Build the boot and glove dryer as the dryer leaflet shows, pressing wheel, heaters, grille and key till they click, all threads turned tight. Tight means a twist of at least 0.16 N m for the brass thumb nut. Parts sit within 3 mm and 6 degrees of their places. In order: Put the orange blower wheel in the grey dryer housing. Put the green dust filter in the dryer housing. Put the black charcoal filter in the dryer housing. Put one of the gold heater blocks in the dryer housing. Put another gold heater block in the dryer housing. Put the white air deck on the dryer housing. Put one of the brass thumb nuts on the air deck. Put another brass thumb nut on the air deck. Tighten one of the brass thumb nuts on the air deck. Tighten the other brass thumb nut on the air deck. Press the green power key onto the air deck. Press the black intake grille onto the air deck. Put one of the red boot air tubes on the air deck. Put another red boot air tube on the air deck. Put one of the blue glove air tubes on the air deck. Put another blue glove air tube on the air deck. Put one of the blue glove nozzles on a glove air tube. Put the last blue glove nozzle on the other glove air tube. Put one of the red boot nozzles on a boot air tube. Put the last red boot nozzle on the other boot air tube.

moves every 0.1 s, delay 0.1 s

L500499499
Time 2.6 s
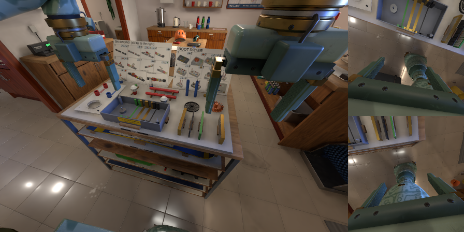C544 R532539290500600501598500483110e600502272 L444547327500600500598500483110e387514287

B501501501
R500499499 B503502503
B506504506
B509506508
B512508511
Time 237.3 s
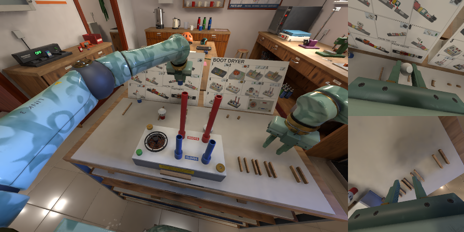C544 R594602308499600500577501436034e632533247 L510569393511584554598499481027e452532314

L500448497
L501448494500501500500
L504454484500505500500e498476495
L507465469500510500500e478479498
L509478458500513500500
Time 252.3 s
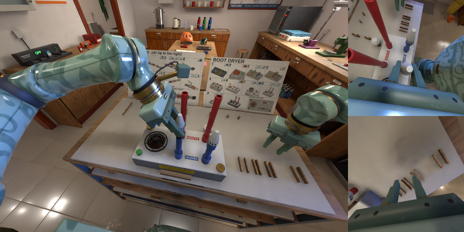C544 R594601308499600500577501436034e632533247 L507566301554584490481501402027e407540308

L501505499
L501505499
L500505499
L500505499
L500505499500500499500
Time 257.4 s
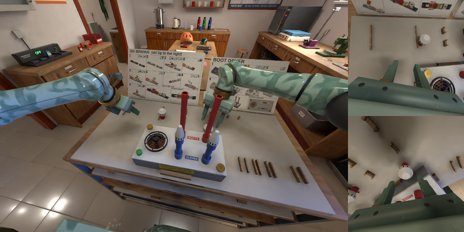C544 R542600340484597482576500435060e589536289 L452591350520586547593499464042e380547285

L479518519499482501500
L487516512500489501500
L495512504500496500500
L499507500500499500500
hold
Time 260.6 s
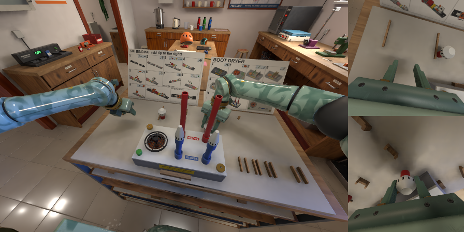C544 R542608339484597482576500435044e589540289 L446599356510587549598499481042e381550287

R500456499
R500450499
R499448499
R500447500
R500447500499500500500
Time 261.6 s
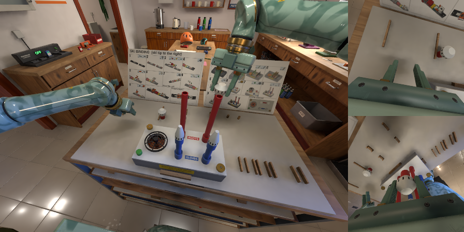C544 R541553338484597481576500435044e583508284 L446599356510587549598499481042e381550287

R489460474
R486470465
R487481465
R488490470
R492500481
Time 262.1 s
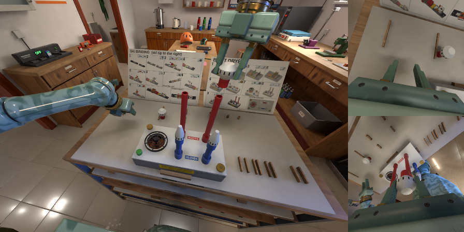C544 R535536323484597482576500435044e587500278 L446599356510587549598499481042e381550287

R496506490
R499506496
R500502499
hold
hold
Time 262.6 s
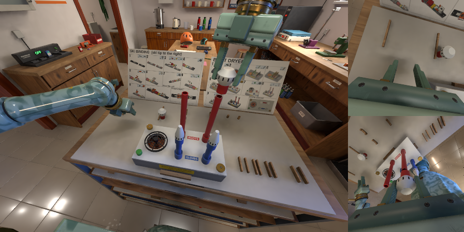C544 R533537319483597481576500435044e589501277 L446599356510587549598499481042e381550287

R500501500
R500503500
R500505499
R500505499501500500500
R500505499
R500505499
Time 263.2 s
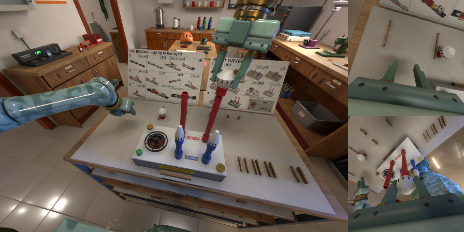C544 R533540319484597482576501435044e591502278 L446599356510587549598499481042e381550287

R500505500
R500505500
R500505499
R500505499
R500505499
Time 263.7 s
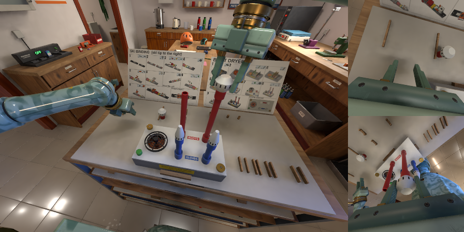C544 R533543319484597482576501435044e591504278 L446599356510587549598499481042e381550287

R500505500
R500505500
R500505499
R500505499
R500505499
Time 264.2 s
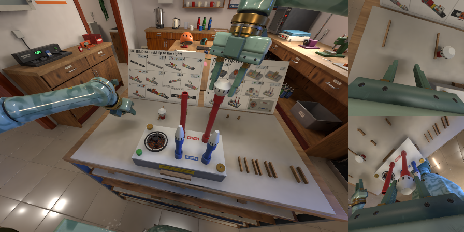C544 R533546319484597482576501435044e592506279 L446599356510587549598499481042e381550287

R500505499
R500504500
R500502500
hold
hold
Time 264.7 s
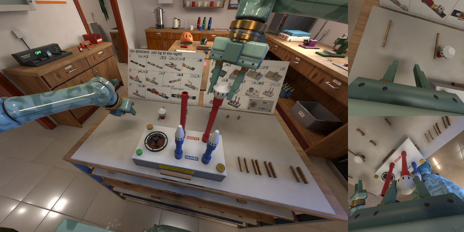C544 R533548320484597482576501435044e593507279 L446599356510587549598499481042e381550287

R500500500500500500516 L507499502499500500518
L515498505498500500500
L524496509497500501500
R500499499 L532496511495500501500
L540496514494500501500e538496532
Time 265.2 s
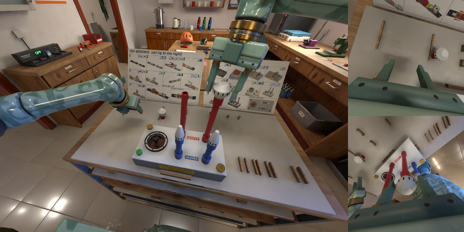C544 R533548320484597482576501435060e593507279 L459598361509590543598499481060e390550296

R500498499 L545495516494500501500e543492532
R501493499 L546494515494500501500e547493529
R500485499 L544495514494500501500
R499474499 L537497512495500501500
R502466500 L529500510496500501500
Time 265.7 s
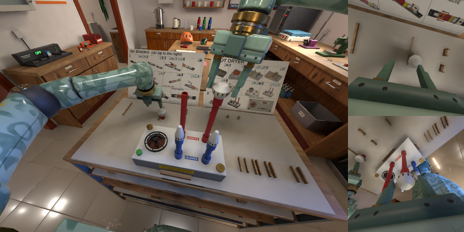C544 R533541319483597482576501435060e591503278 L480597368507594533598499481060e415547311

R514472502 L517505506498500500500
R528485505 L508508502499500500500
R538505507 L503506500
R543522508
R544530505
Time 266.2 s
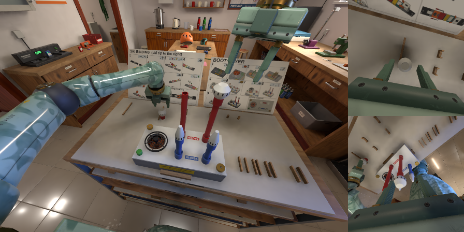C544 R549538323483597482576501435060e597502274 L485599370506595530598499482060e421548312

R543532500
R541533494
R540535488
R537535482
R534535476
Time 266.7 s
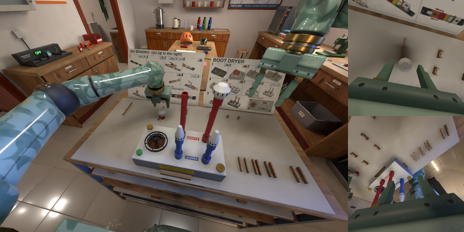C544 R572558319483597482576501435060e615512265 L485599370507595530598499481060e421548312

R530533470
R526532466
R521531462
R518530460
R516528463
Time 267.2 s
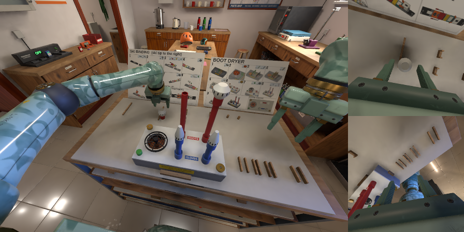C544 R586576300483597482576501435060e631524246 L485599370507595530598499481060e421548312

R513525470
R507520481
R503515491
R501508497
hold
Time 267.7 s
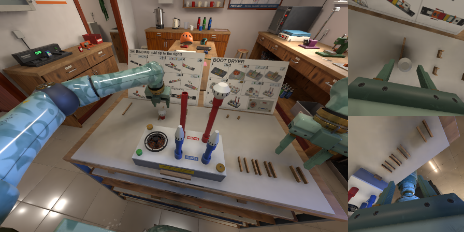C544 R590587290484597481576500435060e635530238 L485599370507595530598499482060e421548312

hold
hold
L500506499
L500512499
L500518499
L500521499501501500500
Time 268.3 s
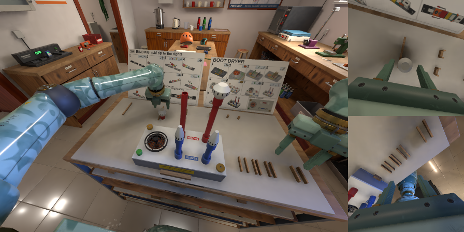C544 R590587290484597481576500435060e635530238 L485603370507595530598499481060e421551312

L500518499
L500514499
L500510500
L500508500
L500505500
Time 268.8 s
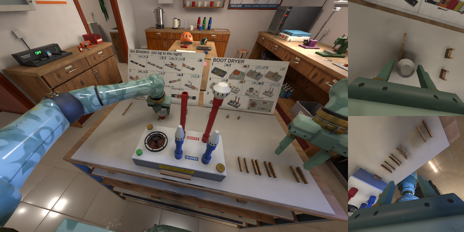C544 R590587290484597481576500435060e635530238 L485612370507595531598499481060e421555312

hold
hold
L500499499
L500499499500500500460
L500499500500500500460
L500499500500500500460
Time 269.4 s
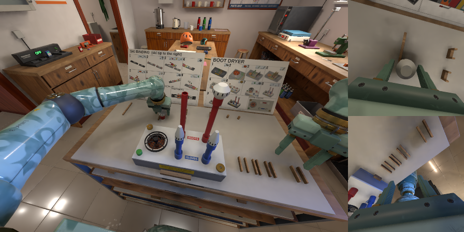C544 R590587290484597481576500435060e635530238 L485613370507595531598499481045e421556312

L500499499500500500490
L500499499500500500490
L499500500500500500490
hold
hold
L500498499
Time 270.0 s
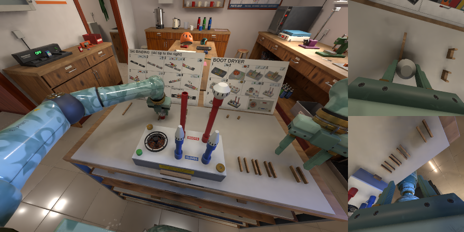C544 R590587290484597481576500435060e635530238 L485613370507595531598499481044e421556312

L500493499
L500485500
L500475500
L499467499
L499459499
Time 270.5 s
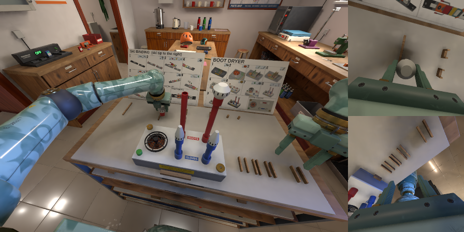C544 R590587290484597481576500435060e635530238 L485602370507595531598499480044e421550312

L499453500
L500450500
L500449500
L500450499
L501450497
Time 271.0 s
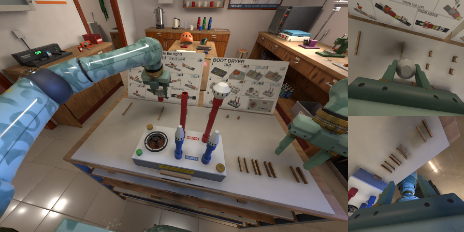C544 R590587290484597481576500435060e635530238 L485575370507595531598499480044e421536313

L504451491500499500500
L508454484
L514461475
L518468467
L520474462
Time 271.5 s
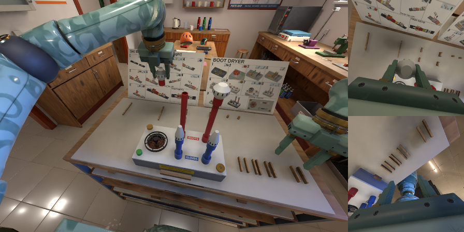C544 R590587290484597481576500435060e635530238 L491552359506595531598500481044e424520311

L521477460
L522479459
L523479459
L522480460
L521481461
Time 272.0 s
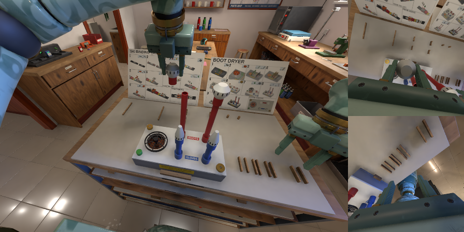C544 R590587290484597481576500435060e635530238 L503540336506595531598500481044e430506306

L518485466
L514490474
L509499484
L504505492
L501505497
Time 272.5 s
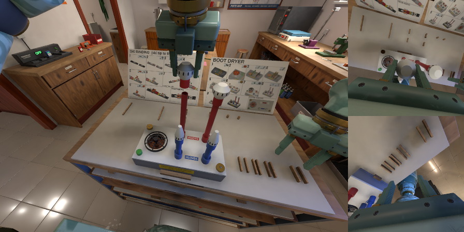C544 R590587290484597481576500435060e635530238 L509537324506595531598500481044e435499303

L500502499
hold
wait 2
L500502500
L500504500
L500505499
